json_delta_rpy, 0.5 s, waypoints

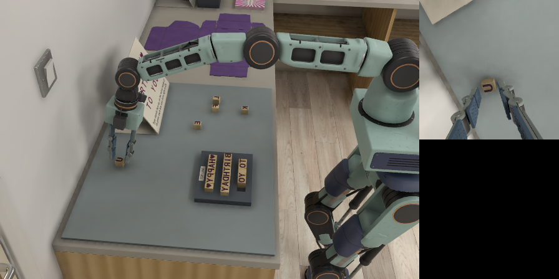R 782 61 857, 18 7 -98, -98 12 -17, 35. Base. Camera 437 1048 1793, 6 -75 -65, -100 -8 1

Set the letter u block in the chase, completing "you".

{"arm": {"position": {"x": 2.8, "y": 1.2, "z": -11.0}, "rotation": {"roll": 0.0, "pitch": -0.2, "yaw": 0.0}}, "base": {"forward": -0.1, "left": 0.2, "turn_left": 0.0}}
